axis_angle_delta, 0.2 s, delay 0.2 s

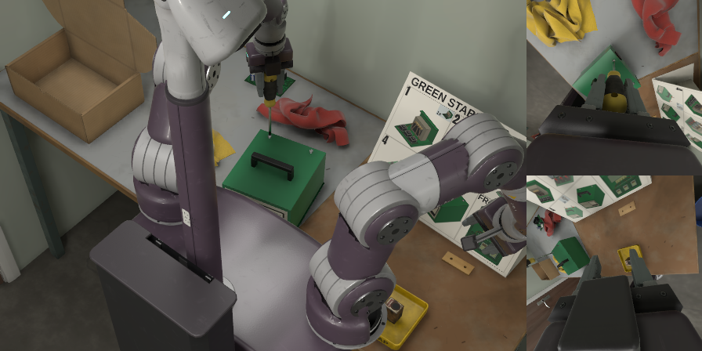R 428 -255 1099, 27 41 -87, -17 -87 -47, 54. L 496 317 1095, 2 0 -100, 77 -63 1, 33. Base. Camera -529 -501 2313, 51 41 -76, 63 -78 0

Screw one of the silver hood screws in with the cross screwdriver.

right position: 0.0 0.0 0.0
left position: -0.3 0.1 0.0; rotation: -0.02 0.00 1.00 53.8; gripper: 0.0
base: 0.0 0.0 0.0
